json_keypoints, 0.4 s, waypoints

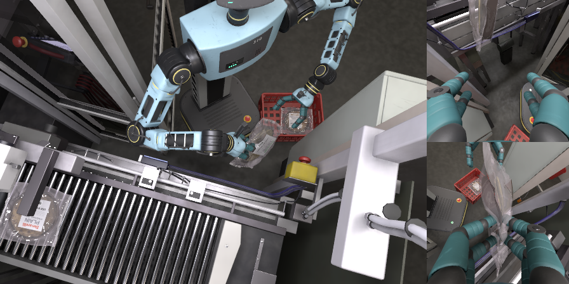R 383 -130 959, 19 56 -81, 93 16 33, 4, tips 19 -8 127, 19 13 131, -19 12 131, -19 -7 127. L 335 108 834, 22 -79 -57, -97 -17 -14, 95, tips 18 55 131, 19 -56 131, -19 -55 131, -19 55 131. Camera 525 -363 2010, -20 12 -97, 49 87 1
{"right": {"points": [360.1, -197.6, 1055.5, 371.3, -132.3, 954.7, 394.0, -128.5, 962.7], "thumb": [19.2, -8.1, 127.1], "index": [18.6, 12.5, 131.0], "middle": [-18.6, 11.7, 130.6], "ring": [-18.6, -6.6, 126.7]}, "left": {"points": [308.3, 203.3, 902.5, 279.4, 98.5, 826.0, 391.1, 118.3, 842.3], "thumb": [18.5, 55.3, 131.1], "index": [18.6, -55.5, 131.1], "middle": [-18.6, -55.5, 131.4], "ring": [-18.6, 55.3, 131.2]}}

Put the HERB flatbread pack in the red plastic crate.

{"right": {"points": [366.5, -152.0, 951.8, 366.2, -90.5, 848.3, 385.5, -87.0, 852.2], "thumb": [18.2, 15.8, 112.2], "index": [18.6, -30.3, 95.6], "middle": [-18.6, -29.9, 96.3], "ring": [-18.6, 27.2, 99.6]}, "left": {"points": [308.3, 203.5, 902.5, 279.4, 98.6, 826.0, 390.8, 118.4, 842.4], "thumb": [18.4, 55.4, 131.0], "index": [18.6, -54.9, 131.3], "middle": [-18.6, -55.3, 131.7], "ring": [-18.6, 55.1, 131.4]}}
